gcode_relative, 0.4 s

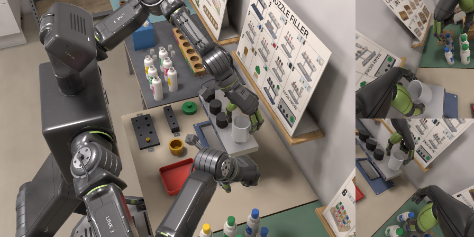R 391 -296 256, -1 0 -100, 94 35 -1, 45, tips 15 17 124, 24 77 125, 7 77 125, -10 40 65, -21 39 59. L 485 -99 252, -1 1 -100, -68 73 1, 62, tips 15 -8 124, 24 -85 126, 6 -86 126, -10 -40 66, -21 -39 59. Base. Camera 126 -814 1151, 15 66 -74, 96 -27 -5

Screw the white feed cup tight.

T1 G91 G1 X0.0 Y0.0 Z0.0 A0.0 B0.0 C0.0 S45.2
T2 G91 G1 X0.0 Y0.6 Z0.1 A0.2 B0.0 C39.7 S62.4
